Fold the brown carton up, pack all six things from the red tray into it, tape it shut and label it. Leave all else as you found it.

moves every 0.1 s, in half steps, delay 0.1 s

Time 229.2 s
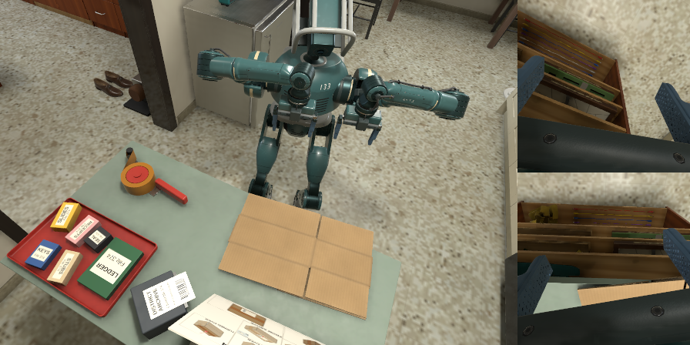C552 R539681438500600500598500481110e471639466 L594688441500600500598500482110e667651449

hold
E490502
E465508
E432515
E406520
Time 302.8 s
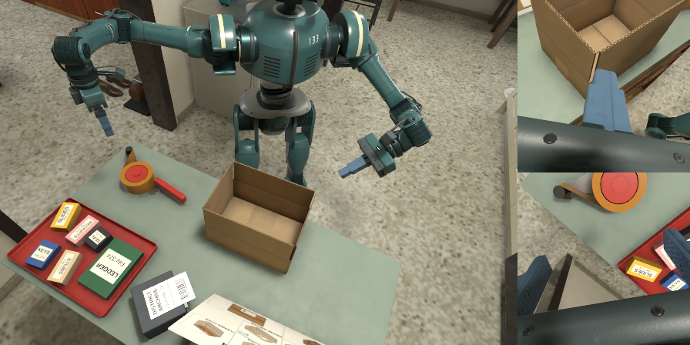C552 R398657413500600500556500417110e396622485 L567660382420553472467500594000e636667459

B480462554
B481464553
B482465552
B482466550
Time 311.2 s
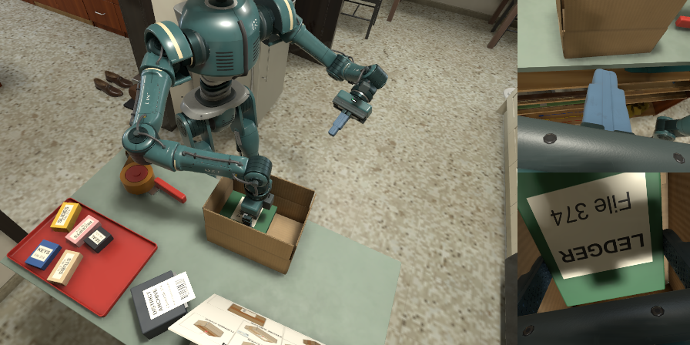C552 R510703366500600500538500593105e437645384 L566661419443553437426500567000e590667520

R500564500
R499548502500500500510
R500524500
R500506500
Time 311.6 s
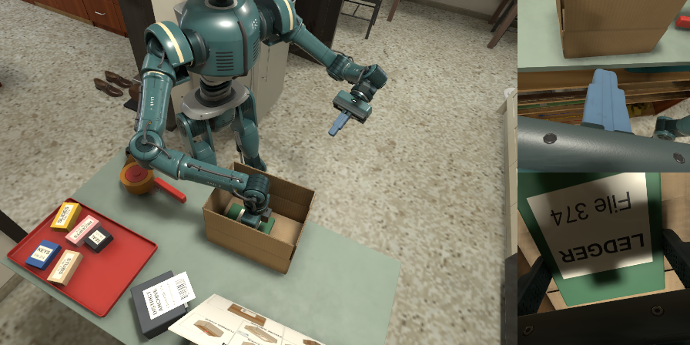C552 R510719366500600500538500593107e438652386 L566661419443553437426500567000e590667520

hold
hold
hold
R500464500
R500426500
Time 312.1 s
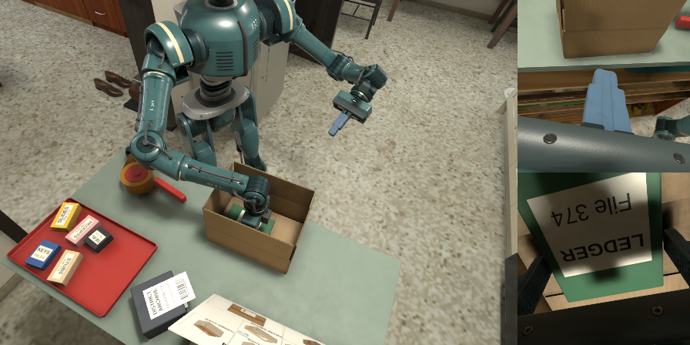C552 R510719366500600500538500593110e438652386 L566661419443553437426500567000e590667520

R499398502
R499384502e496448488
R498376499
R497376501
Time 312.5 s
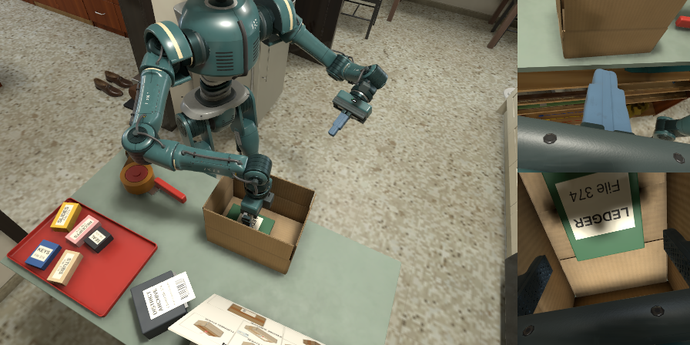C552 R510695366501600500538500592110e436644384 L566661419443553437426500567000e590667520

R485378506
R467388510
R433422518499502502500
R401458526499504502464
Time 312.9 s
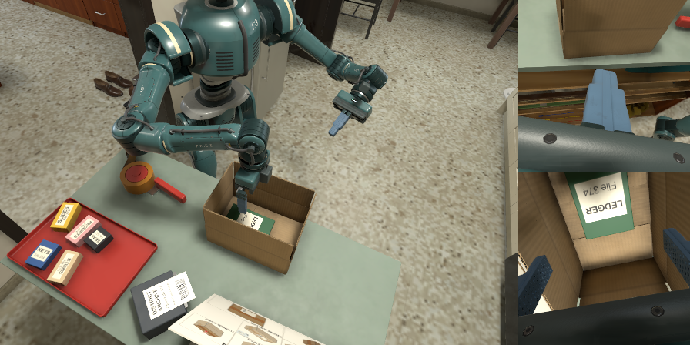C552 R505670368501600500538500592110e434634382 L566661419443553437426500567000e590667520

R383484529502506501500e384492521
R379502529502506501500e375492533
R379510523
R377514514502504501500
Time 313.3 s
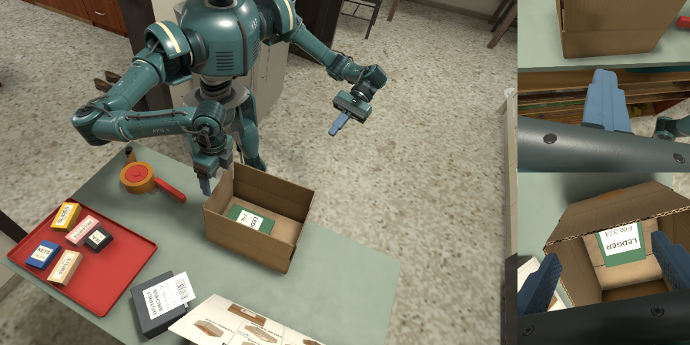C552 R479666374500600499542500591084e411631387 L566661419443553437426500568000e590667520

R377522497502506501500
R379528483500508500500
R383530472500508500500
R387532467501506503500
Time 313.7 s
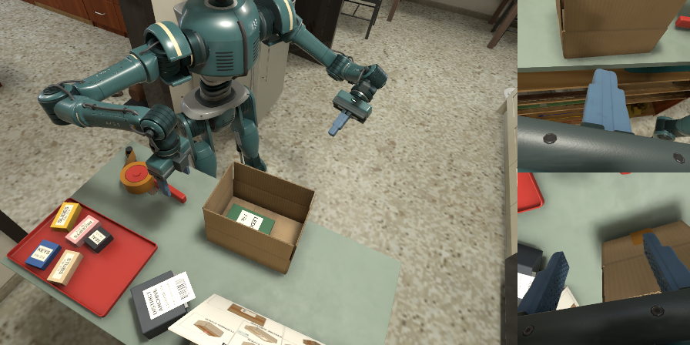C552 R452671372501600500546500589074e386629401 L566661419443553437426500567000e590667520

R386534462501506503500
R387534460500506500500
R387536460498506499500
R388540463497506501500e474494540
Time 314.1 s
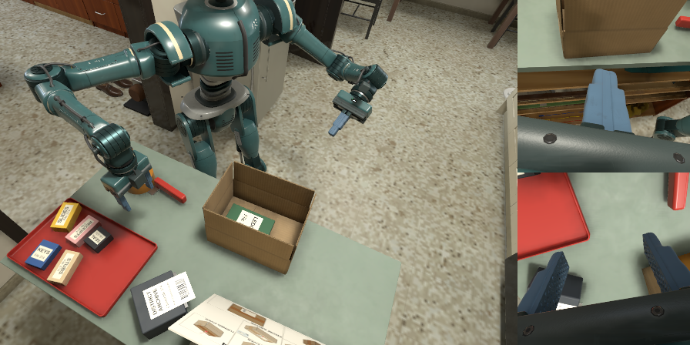C552 R426679364501600501550499586074e374625415 L566661419443553437426500567000e590667520

R394548465499506502500e481496532
R398556464500506500500e489494520
R402568465
R411568469497504501500
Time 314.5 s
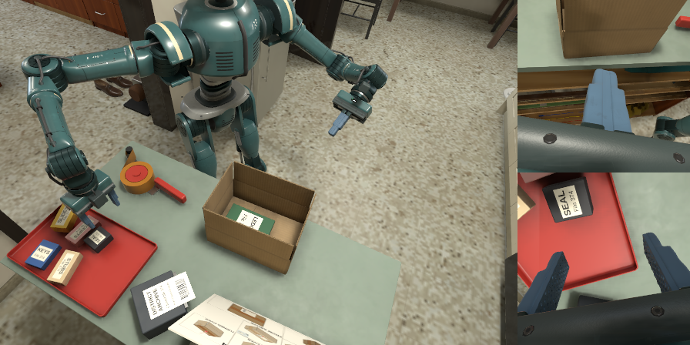C552 R403690356501600501554499584074e369623422 L566661419443553437426500567000e590668520

R447542481
R485514495
hold
hold
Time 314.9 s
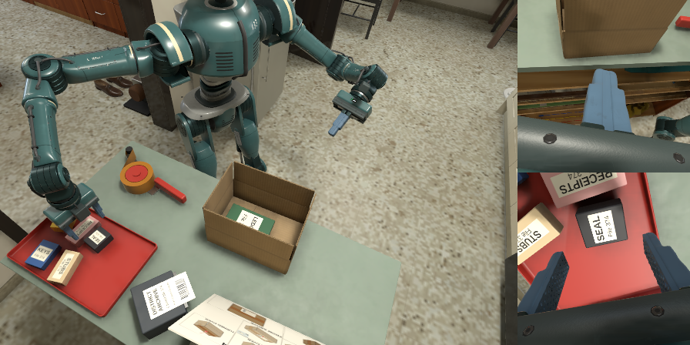C552 R393698353500600500555500584074e369623422 L566661419443553437426500567000e590668519

hold
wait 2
R503500499
hold
hold
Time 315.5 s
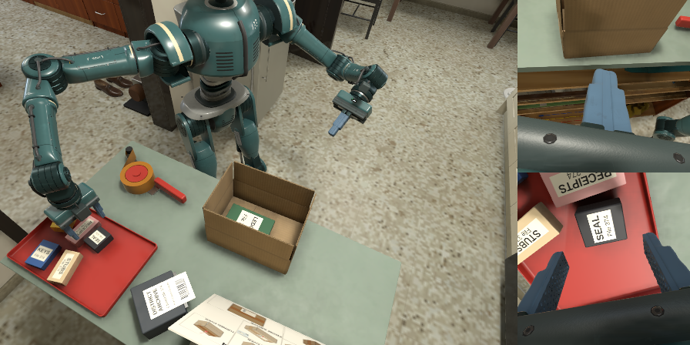C552 R393698353500600500555500584074e369623422 L566661419443553437426500567000e590668519

hold
R498540499
R494578498
R494576498
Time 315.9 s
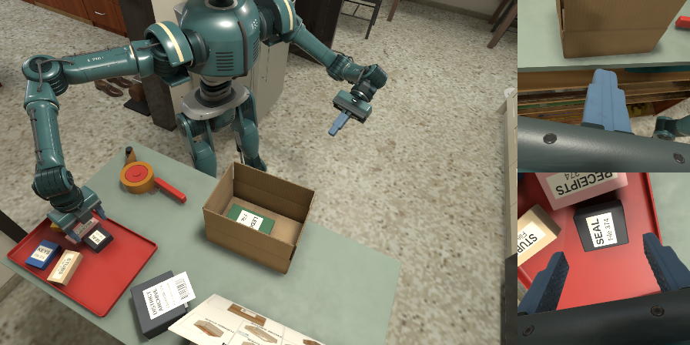C552 R393704353500600500555500584074e370624421 L566661419443553437426500567000e590668519

R498556499
R500544500
R500536500500500500460
R500520500500500500460
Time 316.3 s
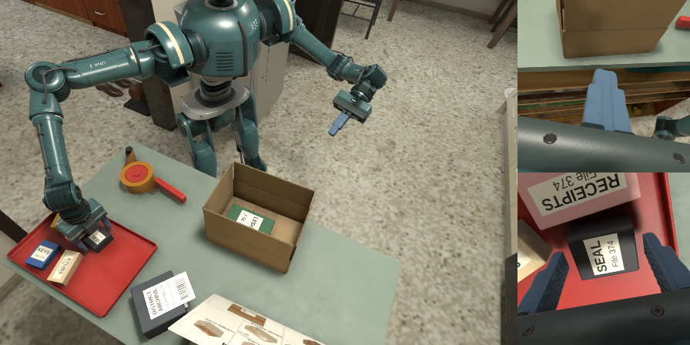C552 R392716353500600500555500584074e372626416 L566661419443553437426500567000e590668519

R500506500500500500460
R500500500500500500460
R500500500500500500490
R500500500500500500490
R500500500500500500490
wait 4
R500462500
